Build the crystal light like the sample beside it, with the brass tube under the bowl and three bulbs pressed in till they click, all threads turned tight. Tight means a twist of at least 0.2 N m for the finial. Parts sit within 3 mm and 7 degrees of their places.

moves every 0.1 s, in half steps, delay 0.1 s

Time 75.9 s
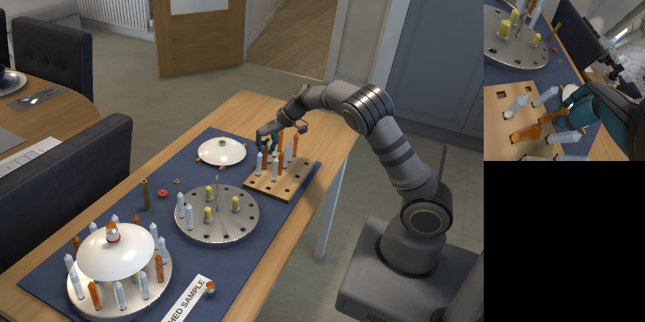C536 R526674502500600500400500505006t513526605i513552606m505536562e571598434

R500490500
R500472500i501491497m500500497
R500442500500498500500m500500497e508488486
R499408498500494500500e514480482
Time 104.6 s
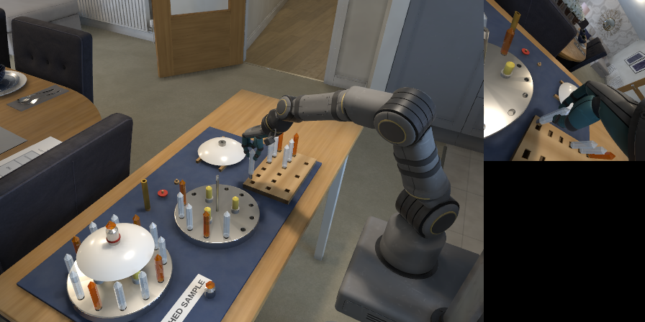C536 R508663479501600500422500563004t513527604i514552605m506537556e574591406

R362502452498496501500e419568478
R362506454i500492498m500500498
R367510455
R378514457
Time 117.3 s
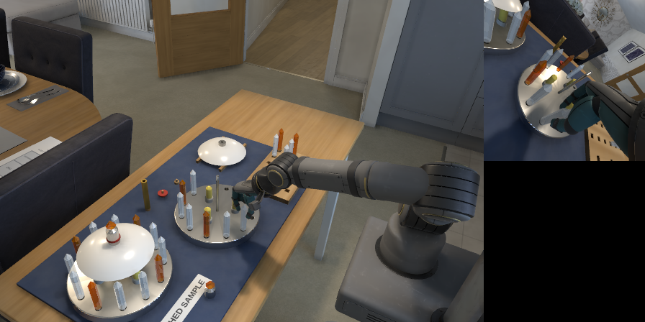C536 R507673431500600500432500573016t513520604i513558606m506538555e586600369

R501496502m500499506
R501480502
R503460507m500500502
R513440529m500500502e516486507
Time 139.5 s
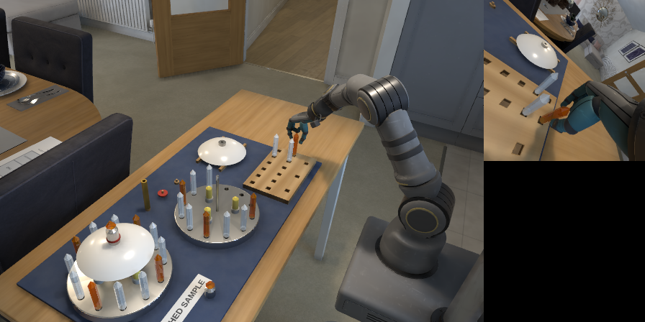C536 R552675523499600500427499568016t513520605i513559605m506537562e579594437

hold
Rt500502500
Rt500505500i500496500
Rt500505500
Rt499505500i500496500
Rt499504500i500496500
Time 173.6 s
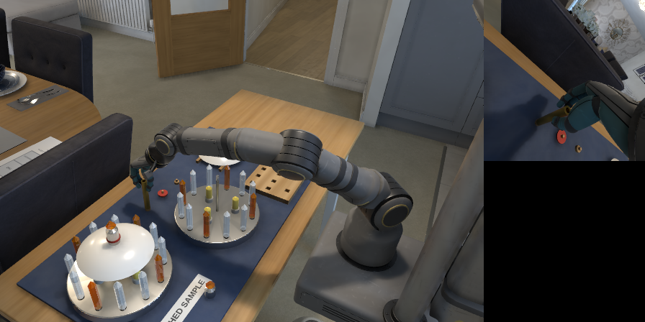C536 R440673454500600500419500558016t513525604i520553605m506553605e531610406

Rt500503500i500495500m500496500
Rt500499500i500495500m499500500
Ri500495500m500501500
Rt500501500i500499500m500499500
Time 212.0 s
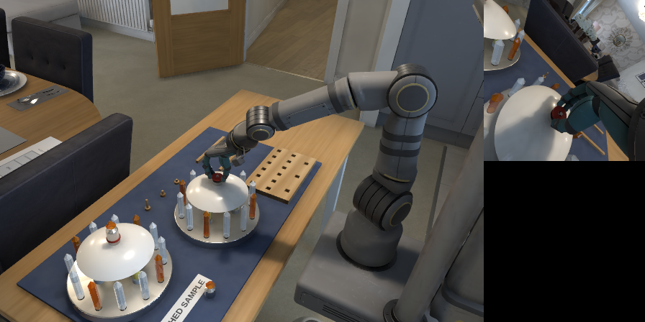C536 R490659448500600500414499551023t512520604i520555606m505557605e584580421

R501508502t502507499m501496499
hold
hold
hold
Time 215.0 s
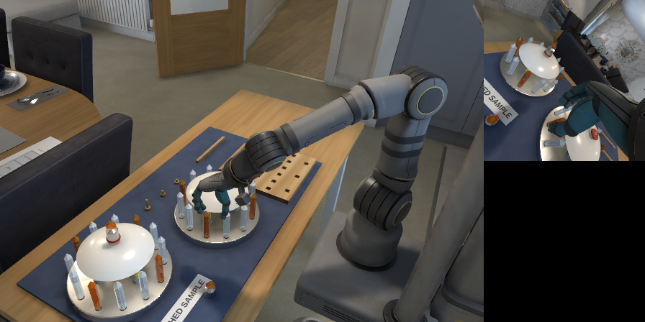C536 R489652401500600500408500538039t512513605i520565606m505565606e585580418

R500590395499488498500
R500610421497488499500
R501616446497490499500
R501602470498492501500
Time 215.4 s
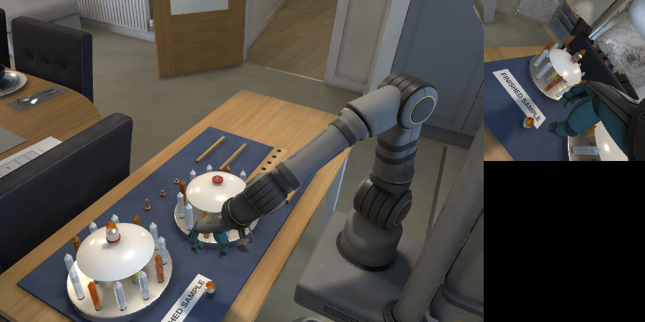C536 R489665387500600501406500533039t512513605i520565606m505565606e578581412

R502580484
R502550493
R502528499
hold
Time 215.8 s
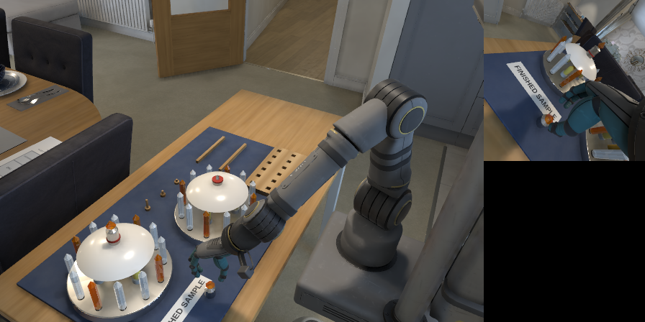C536 R489677384500600500405500531039t512513605i520565606m505565606e572582405

hold
R499500503
hold
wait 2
R500514506
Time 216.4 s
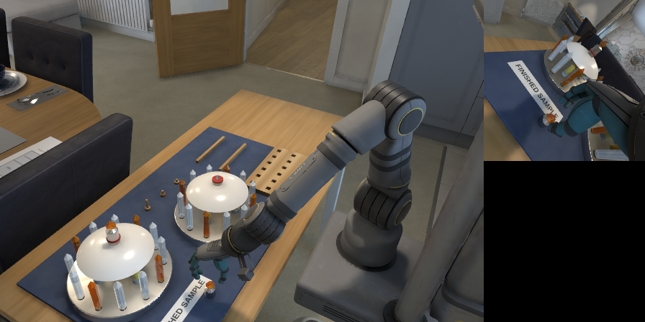C536 R489678384500600500405500531039t512513605i520565606m505565606e571582405

R499530509
R499548509e478510472
R498556507e475514462
R500558504
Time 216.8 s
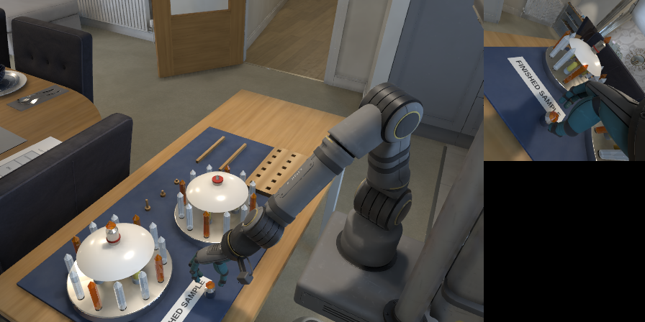C536 R489684385500600500405500531039t512513605i520565606m505565606e568584401

R501552504
R501536504
hold
hold
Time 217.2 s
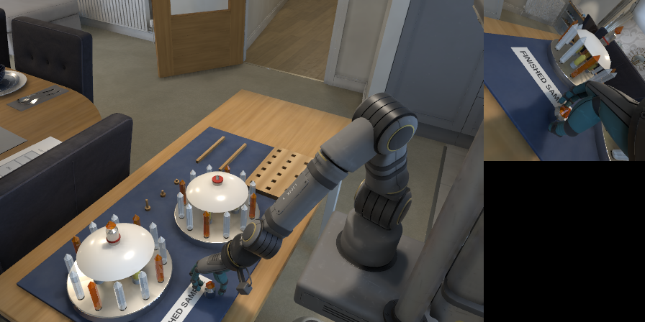C536 R489690385500600500405500531039t512513605i520565606m505565606e566586397

hold
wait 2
Rt500506500i500494500m500494500
hold
Rt500506500i500494500m500494500
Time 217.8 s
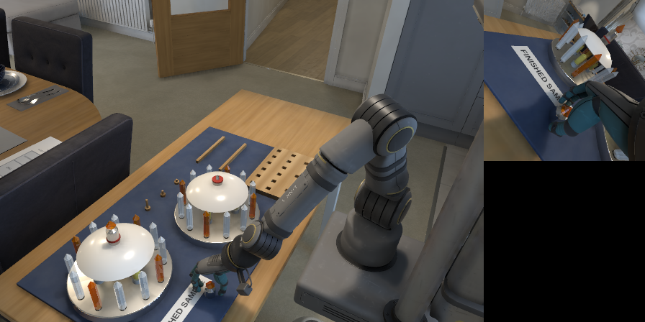C536 R489691385500600500405500531037t512514605i520564606m505564606e565586397

Rt500506500i500493500m500494500
Rt500506500i500493500m500494500
Rt500505500i500493500m500494500
Rt500502499i499497499m500498499
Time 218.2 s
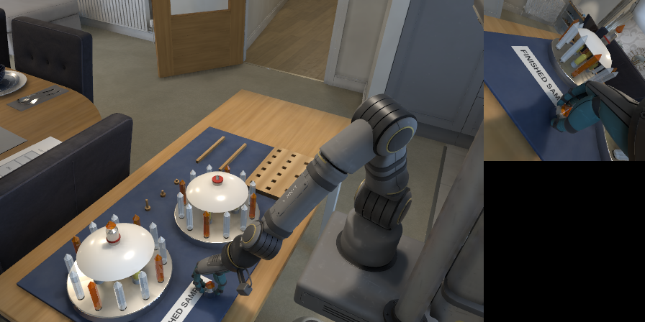C536 R489691385500600500405500531021t512522605i521555606m505556606e565586397

Rt501506498i499497498m500497498
Rt501511497i499496498m500496498
Rt501513497i499495499m500495498
R501490502i499494499
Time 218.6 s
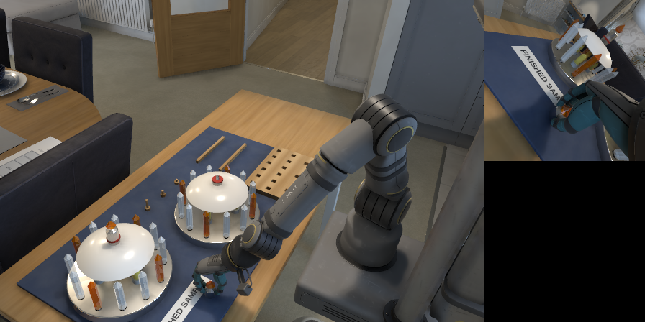C536 R489691385500600500405500531020t513522605i520554605m505555605e565586397

R501474502
R499444503
R500414504
R500386511
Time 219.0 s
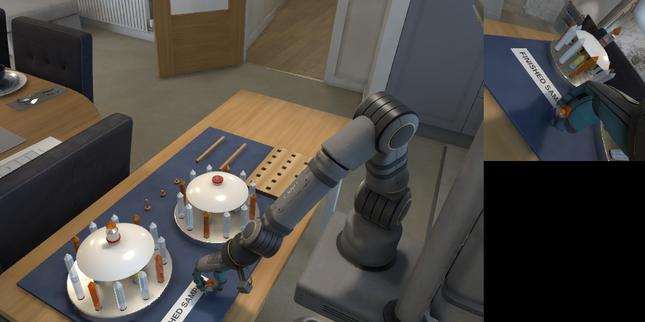C536 R489688385500600500405500531019t512522605i520554606m505555605e567585399

R501368519
R501360532499502498500
R501358547
R503366563
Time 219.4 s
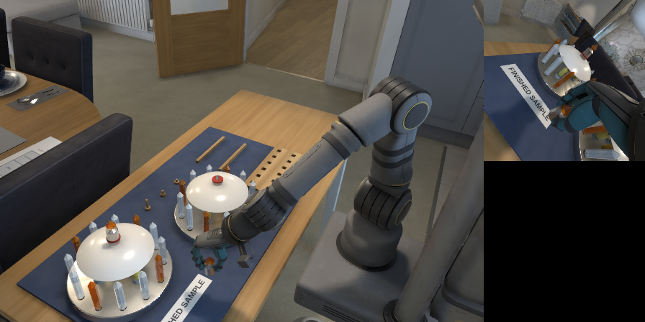C536 R489667388500600500405500531019t512522605i520554606m505555605e578580412

R503378585
R501398604502502499500
R502422623
R501448637e539506545
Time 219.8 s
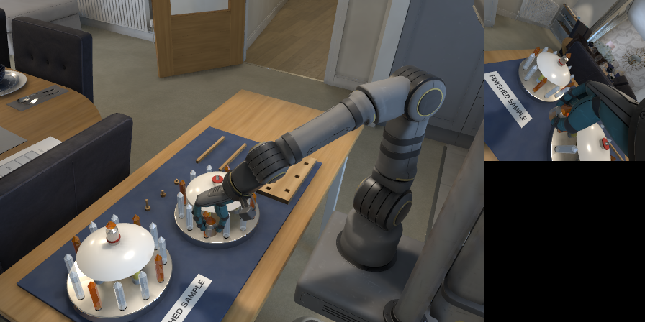C536 R489648401500600500405500532019t512522605i520554606m505555605e587580420

R503470647500502500500
R502486651
R503498653500502500500
R502504649
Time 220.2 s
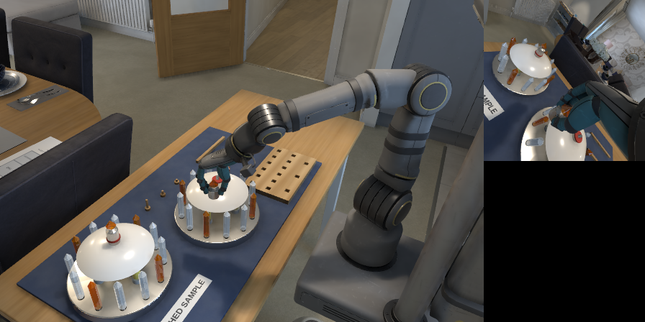C536 R490643423500600500406500533019t512522605i520554606m505555605e592581426

R501508643
R502514621502502499500
R499522588
R501524553
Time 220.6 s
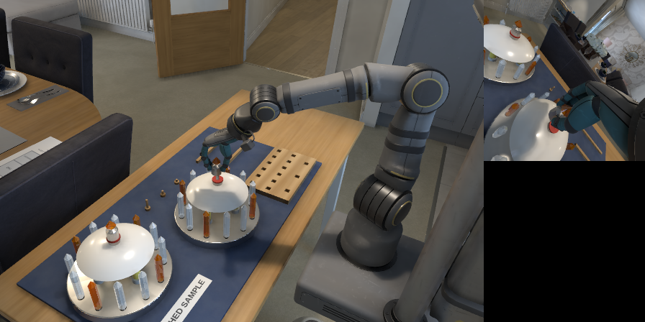C536 R490644442500600499406500533019t512522605i520554606m505555605e592582427

R500518528
Re498500505
hold
hold
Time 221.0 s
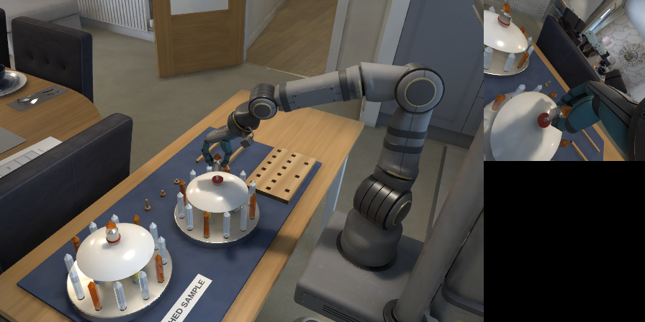C536 R490647449500600500406500534019t512522605i520554606m505555605e590581427

hold
hold
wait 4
R498502501
R500508500
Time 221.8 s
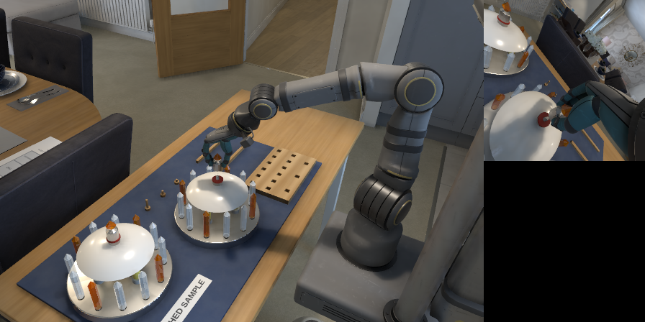C536 R490647449500600500406500534019t512522605i520554606m505555605e590581428

R500512500
R501514502
R499514503
R499514503
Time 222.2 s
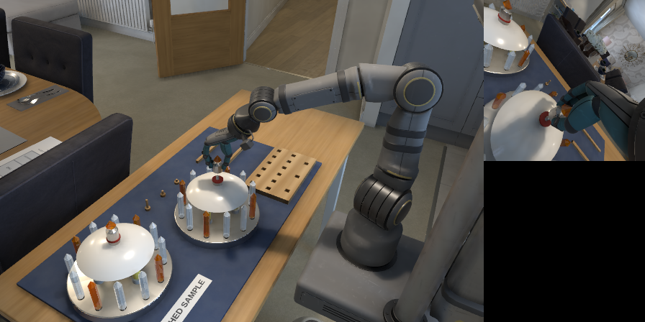C536 R490649449500600500406500534019t512522605i520554606m505555605e590581427

R500516500
R500516500
R500516500
R501514502
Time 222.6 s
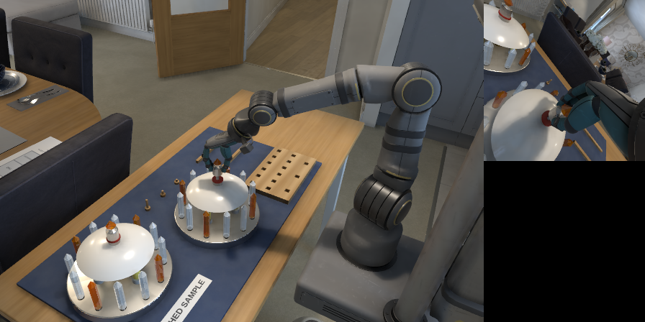C536 R490652448500600500406500534019t512522605i520554606m505555605e588581427

R499514503
R499514503
R499514503
hold
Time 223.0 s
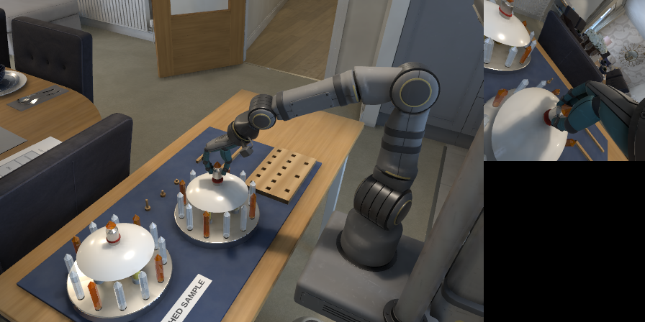C536 R490654449500600500406500534019t512522605i520554606m505555605e588581426

hold
R500502500
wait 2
R500502500500508500500t501516495i499491497m500493497
R502502499500520500500t501518494m500492497
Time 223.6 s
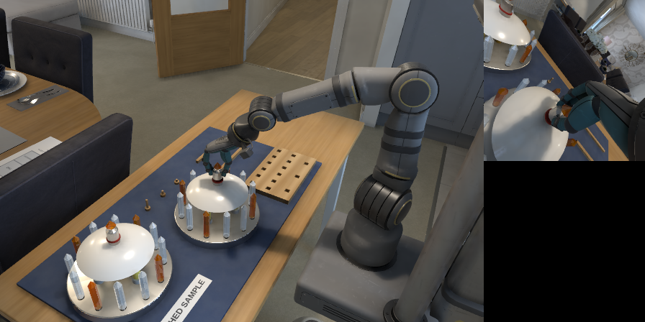C536 R490655449500600500406500535019t512523604i520554606m505555605e587581426

R502502499500550500500
R502502499500584500500t502517495
R501502502500614500500t503517495i498491497m499491497
R499502503500634500500t504516495m499490496
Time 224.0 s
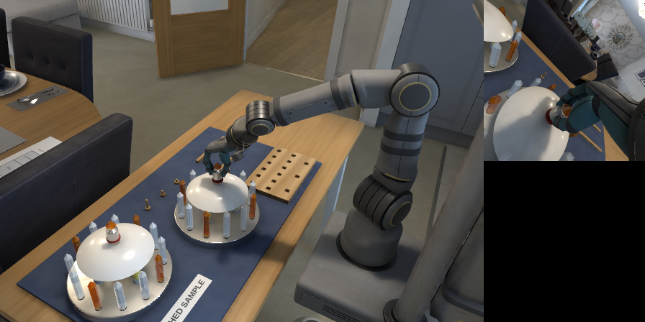C536 R490655448501600500424501565018t511524604i521554605m506556606e584580420

R499500503501644502500i498490497
R499500503503650501500
R501500502503652501500e377536430
R501500502502650499500
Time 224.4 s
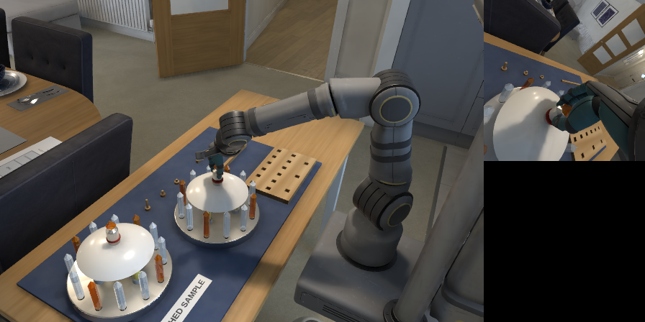C536 R490655449500600499491501600018t512523604i521553605m505555605e568582411

R500500500502650499500
R500500500502648499500
R500502500502648499500
R500502500500646500500
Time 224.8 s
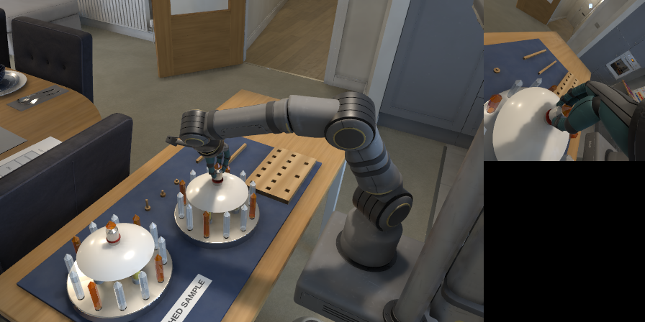C536 R490655449500600500558500582018t512523604i521553605m505555605e553589405

R500502500499616498500
R500502500499572498500
hold
hold
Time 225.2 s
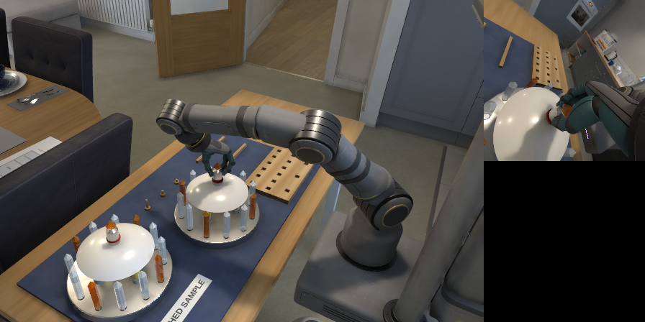C536 R490655449500600500593500536018t512523604i521553605m505555605e539600407

Rt504518494m500492497
hold
R501500502500500500500
hold
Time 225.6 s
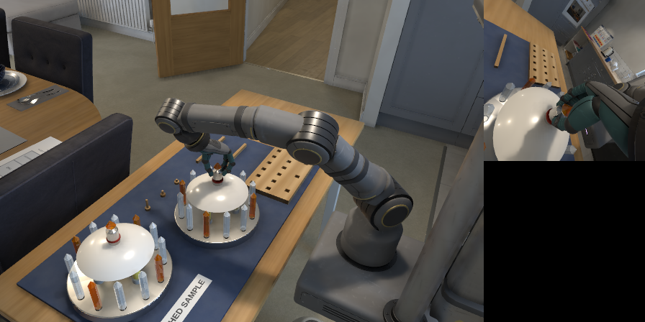C536 R490655449500600500594500533018t512523604i521554605m505555605e538601408

hold
hold
hold
R501500502500500500500
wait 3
R500500500500492500500t502511497i499494498m500495498
R500500500498480501500t500502500i500499500m500499500
